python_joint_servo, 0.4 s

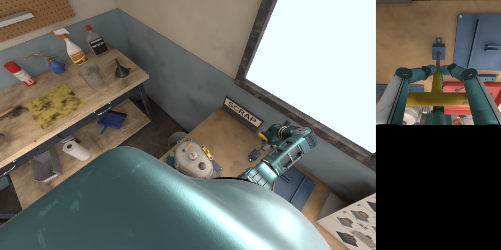R joints 8 32 70 38 -86 115, 581 0 162, -1 2 -100, -50 -87 -2, 7, tips 0 -13 150, 9 5 149, -11 6 150. Torso joints 829. Base. Camera 78 49 889, 36 37 -86, 72 -69 0
arm.servo_j([0.141, 0.553, 1.227, 0.663, -1.504, 2.004])
arm.gripper.move(0.007)
arm.move_thumb(0.000, -0.013, 0.150)
arm.move_index(0.009, 0.005, 0.149)
arm.move_middle(-0.011, 0.006, 0.150)
torso.move(0.829)
base.move(0.000, 0.000, 0.000)

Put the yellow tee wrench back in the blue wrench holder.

arm.servo_j([0.142, 0.550, 1.179, 0.667, -1.464, 1.971])
arm.gripper.move(0.028)
arm.move_thumb(-0.001, 0.017, 0.129)
arm.move_index(-0.020, -0.012, 0.124)
arm.move_middle(0.021, -0.017, 0.118)
